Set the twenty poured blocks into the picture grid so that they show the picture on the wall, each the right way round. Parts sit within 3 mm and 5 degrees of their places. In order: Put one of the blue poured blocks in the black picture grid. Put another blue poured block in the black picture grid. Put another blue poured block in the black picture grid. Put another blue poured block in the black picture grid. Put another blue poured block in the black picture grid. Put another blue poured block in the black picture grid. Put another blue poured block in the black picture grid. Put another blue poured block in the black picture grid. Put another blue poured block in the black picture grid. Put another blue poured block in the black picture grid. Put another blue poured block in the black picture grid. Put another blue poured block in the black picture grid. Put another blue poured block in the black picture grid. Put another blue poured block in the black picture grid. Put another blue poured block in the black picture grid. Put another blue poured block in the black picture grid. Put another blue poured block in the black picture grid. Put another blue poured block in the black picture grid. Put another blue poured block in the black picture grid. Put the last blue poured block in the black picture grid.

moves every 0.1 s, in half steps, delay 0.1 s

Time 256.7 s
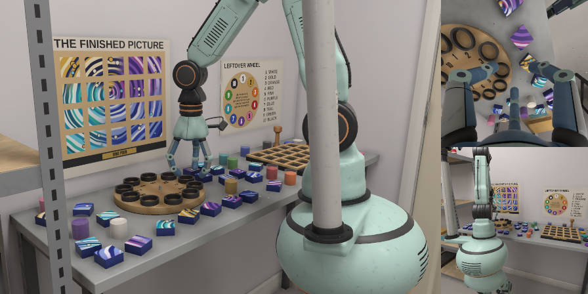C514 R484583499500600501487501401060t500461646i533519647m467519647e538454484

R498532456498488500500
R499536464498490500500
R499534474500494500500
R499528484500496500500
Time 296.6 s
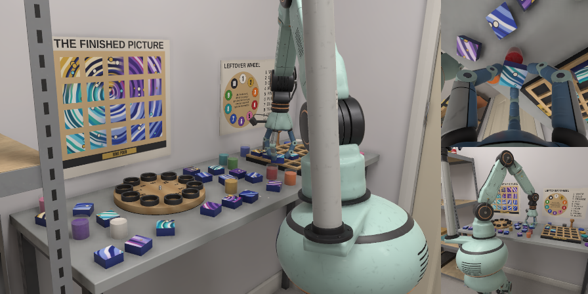C514 R558590583499600499549501587048t500469647i529517647m472516647e556466525

R580502593502546498500
R578504593502546498500
R573512584502542498500
R564522571502538498500
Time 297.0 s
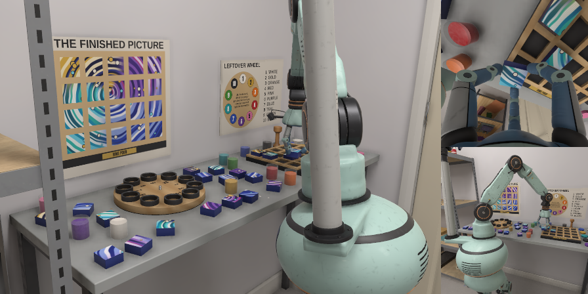C514 R575590602500600499575501566048t500469647i529517647m472516647e564475537

R544526551502528498500
R526526532502516500500
R511516514502508500500
hold
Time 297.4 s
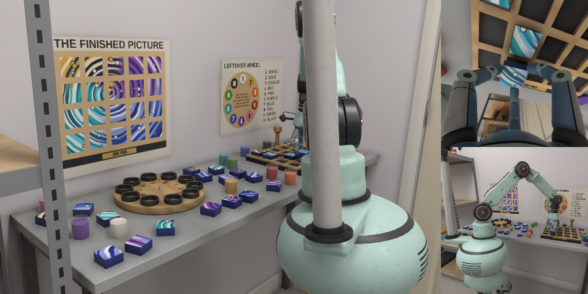C514 R584596612500600499586501551048t500469647i529517647m472516647e569482544

hold
R500506498t500506498i490495497m509496497
R500514498500498500500t500511496i484492494m515493494
R500516498t500513496i482491493m517491493
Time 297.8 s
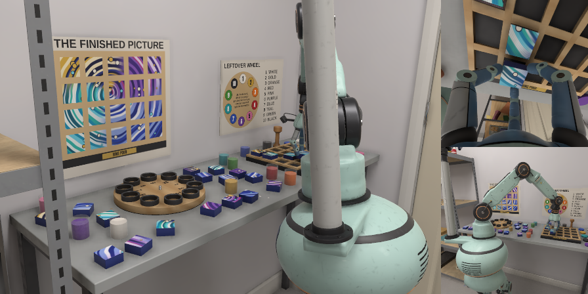C514 R584596612500600500586500551048t500469647i529517647m472516647e568482544

R500514500i482490493
R500512500
R500512500t500509497i486492495m513494495
R500510500t500503499i495497499m505498499
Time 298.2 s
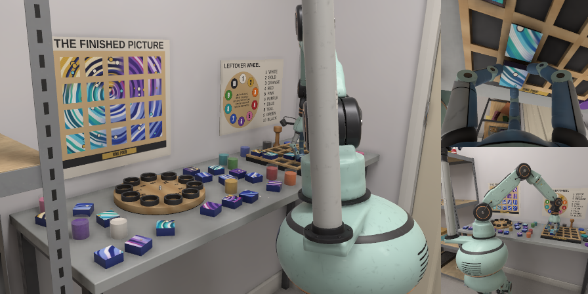C514 R584600612500600500586500551047t500470646i528517646m473516646e569483545

Rt500499500i501501500m499501500
Rt500497500i503502500m497502500
Rt500497500i503502500
Rm498501500
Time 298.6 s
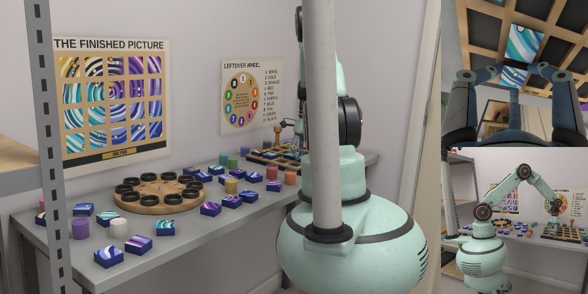C514 R584601612500600500586500551052t500467646i530518647m470517646e569484546

Rt500498500
R500498500t500498500i500499500
R500484500
R498468498t500496500i502501500m497502500
R487462496500498500500
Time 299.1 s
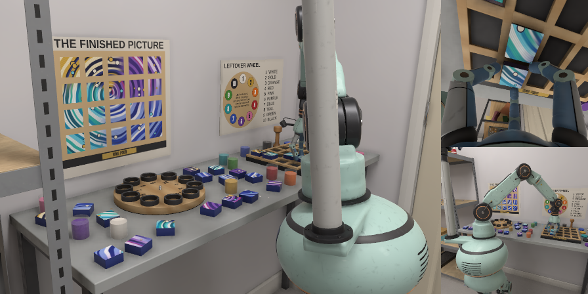C514 R584598612500600500586500551056t500464647i532518647m469518646e568482544

R472468491500496500500
R444480484500492500500
R416494475500490500500
R395500469500488500500
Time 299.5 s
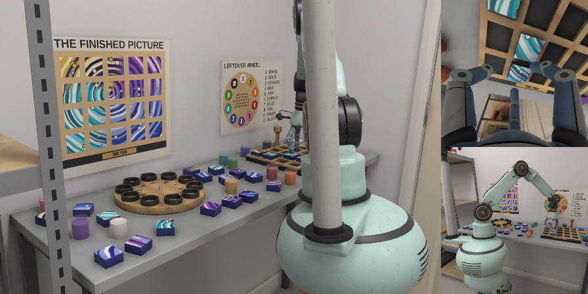C514 R575592609500600500584500555062t500461647i533520647m466519646e562477540

R379500463498488500500
R377500464498488500500
R377500462500486500500
R375500462500486502500
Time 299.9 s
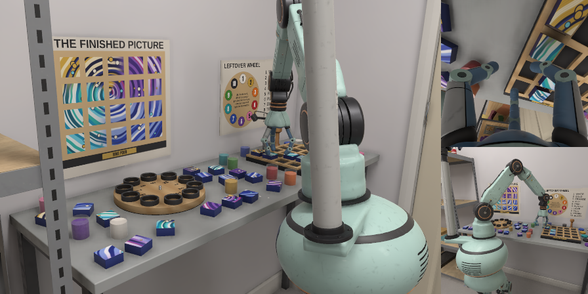C514 R549593601501600500578499562062t500461647i533520647m466519646e550474534

R377500462498486502500
R375500464498486502500
R380500465500488500500
R388500468500488500500
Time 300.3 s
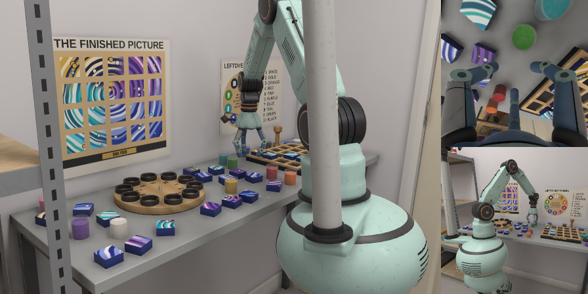C514 R525593594501600500572500570062t500461647i533520647m466519646e541473530

R405502471498488502500
R433510480498492502500
R459516489500496502500
R481512495500498502500
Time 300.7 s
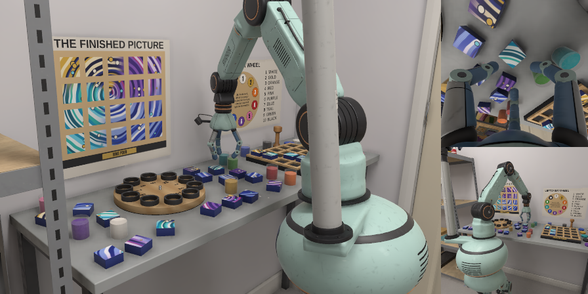C514 R504594588501600500566500575062t500461647i533520647m466519646e531476528

hold
hold
hold
hold
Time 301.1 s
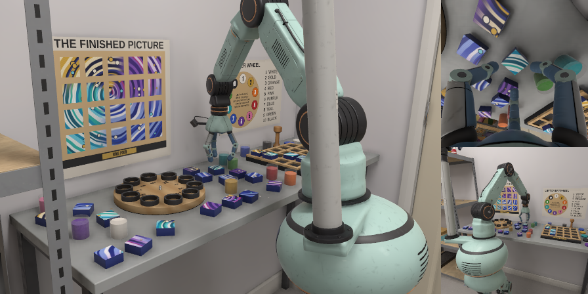C514 R503595588500600500565500576062t500461647i533520647m466519646e531476528

R498520502500502500500
R495538505
R495544505
R498538502t500506500i495497500m505497500
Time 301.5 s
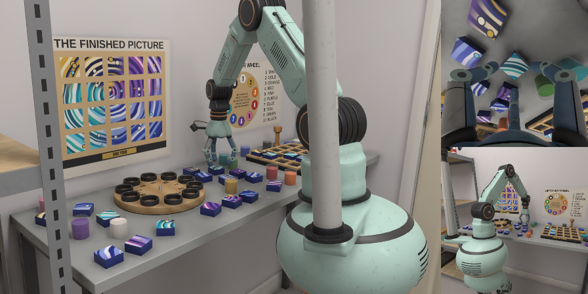C514 R502601588500600500566500575062t500461647i533520647m466519646e529480531

R500526500t500512500i490494500m510494500
R500512500t500508500i493496500m507496500
R500504500t500504499i495497499m505497499
Rt500504498i493496497m507496497
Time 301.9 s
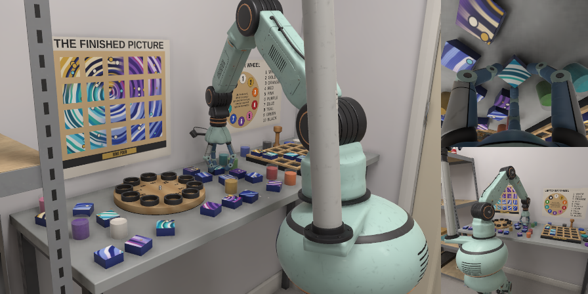C514 R502605588500600500566500575049t500468646i528516647m471516646e528481532

hold
Rm507497498
R500498500i494497498
R500484500
R502464500
R511442504500492500500
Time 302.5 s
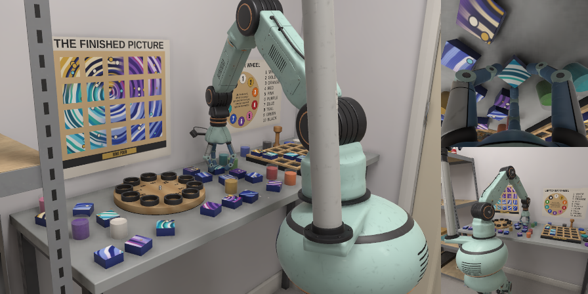C514 R502604588500600500566500575049t500468646i528516646m471516646e529481532

R522430508500480500500
R542446517500462500500
R564474525498444500500
R581490532498432500500
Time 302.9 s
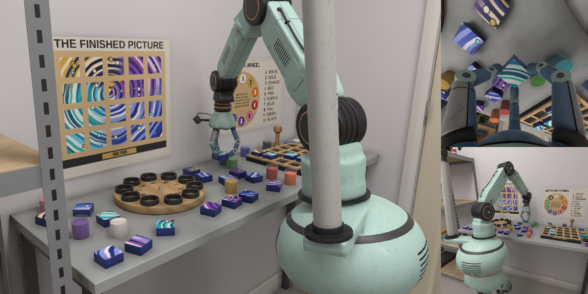C514 R509591591500600500549500587049t500468646i528516646m471516646e535474528

R590498536500426500500
R594500535500424500500
R594500535500424500500i493498498
R594500537500424500500
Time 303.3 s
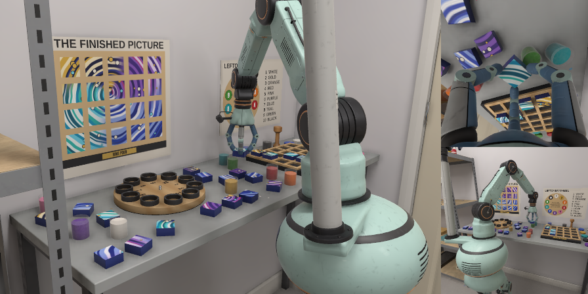C514 R528590598500600500496500600049t500468646i528516646m471516646e544474532

R594500537500424500500
R592500536500424500500
R592502534502424500500
R583510531502430500500
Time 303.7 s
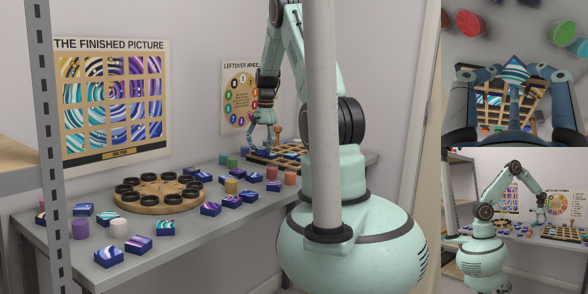C514 R549590606499600499442500582049t500468646i528516646m471516646e553476537

R572522527500438500500
R551526521500454500500
R531526513502470498500
R515516503502486498500
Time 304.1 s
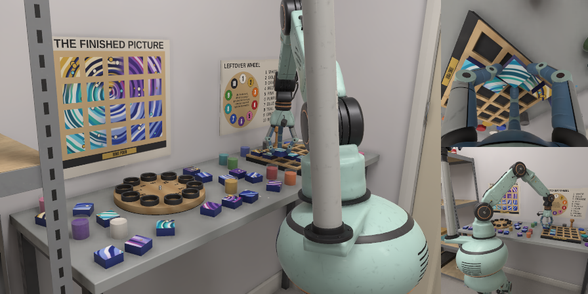C514 R563595611499600499415500552049t500468646i528516646m471516646e558481542

hold
hold
hold
R498506500500504500500t500507498i489496497m511494497
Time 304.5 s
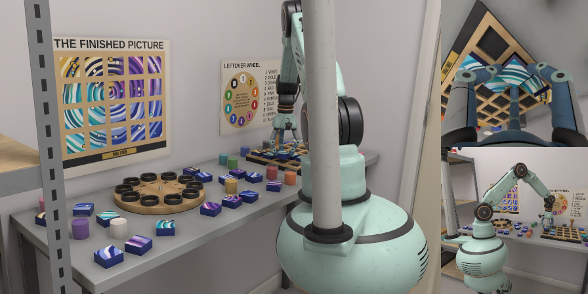C514 R564596612500600500413500549049t500468646i528516646m471516646e559481543

R498512498500506500500t500510497i485493495m515492495
R498514498t500510497m515491495
R498514500500502500500
R500514500
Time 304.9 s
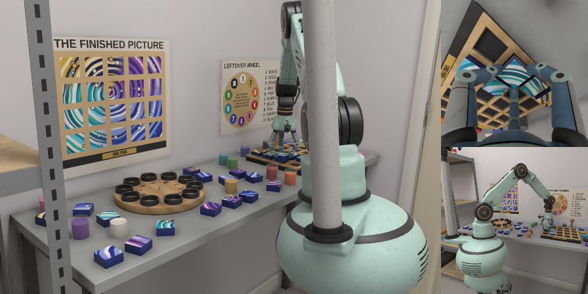C514 R564598612500600500414500551047t500469646i527516646m471516646e558482543

R500512500t500507497i489495496m512494496
R500508500t500503499i496498499m504498499
R500506500t500499500i501501500m499501500
Rt500497500i503502500m497502500
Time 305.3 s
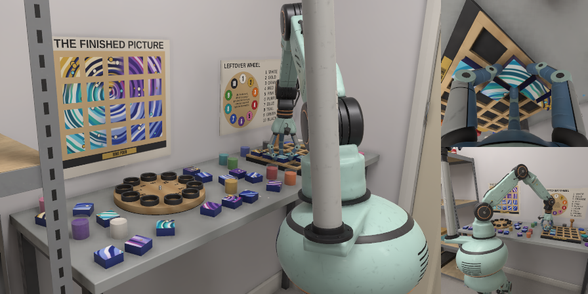C514 R564601612500600500414500552049t500468646i528516646m471516646e558483544

hold
hold
Rt500499500i501501500
R500496500t500498500
R500482500i501501500m500501500
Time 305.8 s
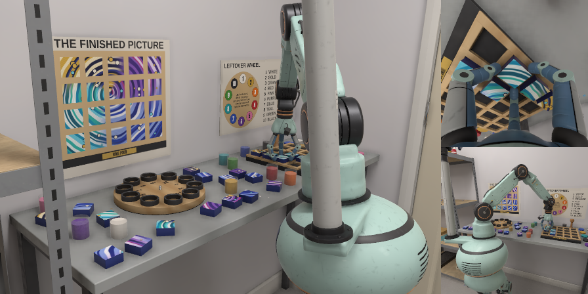C514 R564601612500600500414500552055t500465646i530518646m468517646e558483544

R498468498t500496500i503502500m498502500
R490464492500502500500
R478468480500504500500
R456478459500506500500
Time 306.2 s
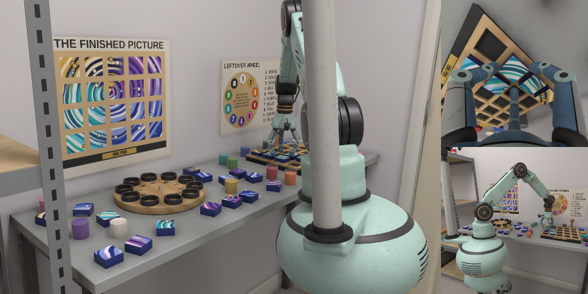C514 R562594610500600500415500553061t500461646i533519646m467519646e557478540

R436492439500508500500
R419498424500512500500
R409500413498512500500
R406500410498512500500
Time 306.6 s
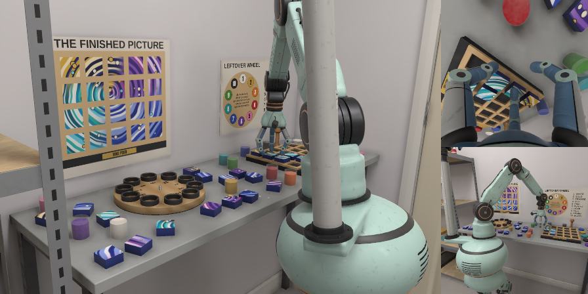C514 R547592596500600501419500559062t500461646i533520646m466519646e549471530

R406500410498514500500
R406500410498514500500
R406500412498512500500
R416500420500510500500
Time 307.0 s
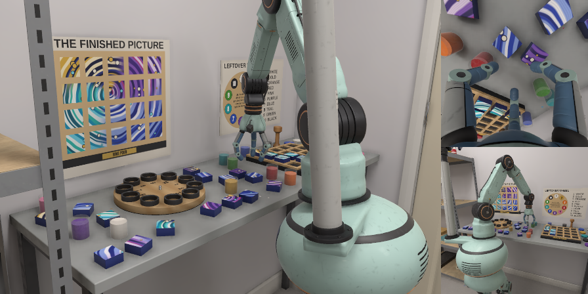C514 R526593576501600500425500566062t500461646i533520646m466519646e541465519

R428502430500510502500
R448510451498508502500
R468516471
R484512489498502500500
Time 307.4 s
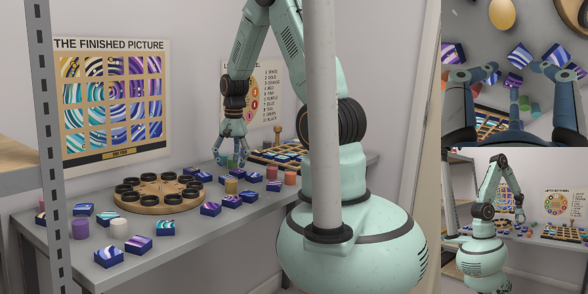C514 R512594563500600500430500571062t500461646i533520646m466519646e536464514

R495504497
hold
hold
R496518503
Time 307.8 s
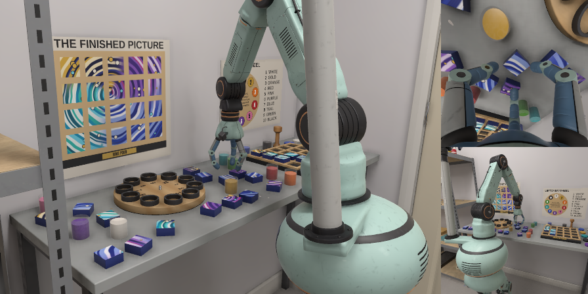C514 R511595562500600500430500572062t500461646i533520646m466519646e536465514

R491538506
R493544503
R498538500t500505500i496497500m505498500
R502526500t500511500i490494500m510495500
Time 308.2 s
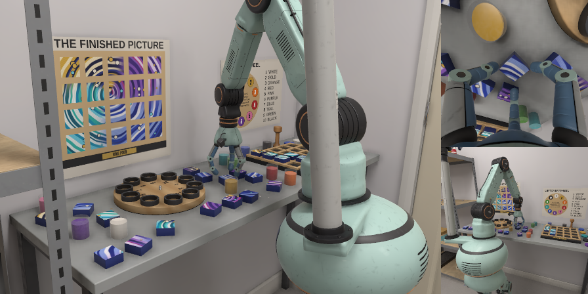C514 R510602563500600500430501572062t500461646i533520646m466519646e532469519

R502514500m510495500
R500504500t500501500i497498499m503498499
Rt500502499i494497498m506496498
hold
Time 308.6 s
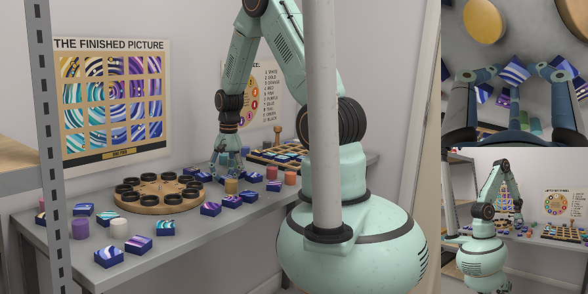C514 R510605563500600500430500572049t500467646i528516646m471516646e532470520

Rt500504499m506497498
R500498500
R500484500
R500464502t500503499
R510446508500494500500i495498498
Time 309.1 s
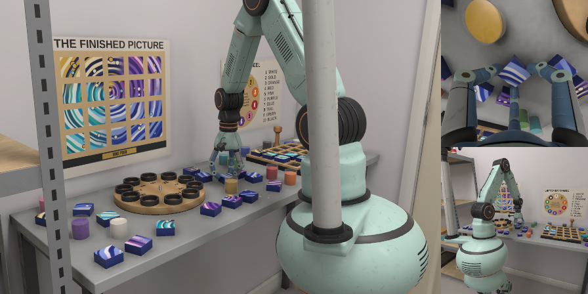C514 R510601563500600500430500572049t500467646i528516646m472516646e533468518

R522440520500482500500
R542458541500466500500
R560482560500452500500
R577498573498442500500
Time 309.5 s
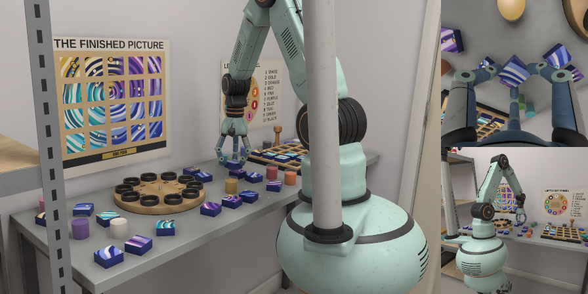C514 R519592571500600500415500553049t500467646i528516646m472516646e539465517

R587500584500436500500
R591500587500434500500
R591500587500434500500
R589502587502434500500
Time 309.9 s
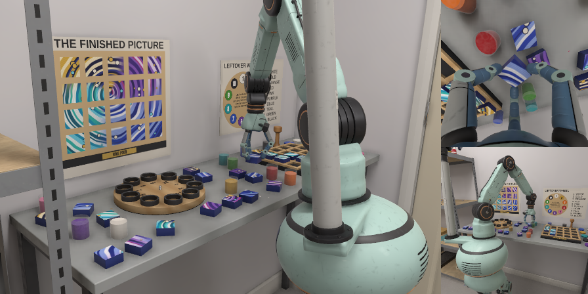C514 R538592589500600499400500508049t500467646i528516646m472516646e547470528

R592502589502434500500
R592502589502434500500
R591502587502434500500
R591500587502434500500
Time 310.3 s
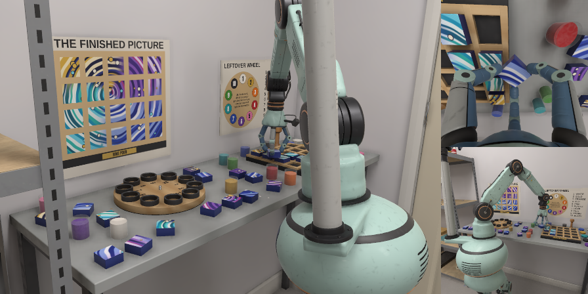C514 R558592608500600499409499459049t500467646i528516646m472516646e556478539

R589500587502434500500
R585502584502436500500
R577502575502440500500
R562504558502452500500
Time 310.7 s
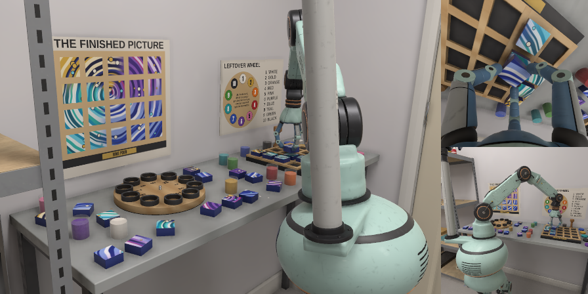C514 R577592626500600499437499422049t500467646i528516646m472516646e566490550

R542506539502466500500
R520514521502482500500i495499499
R505518507502494500500
R500514500
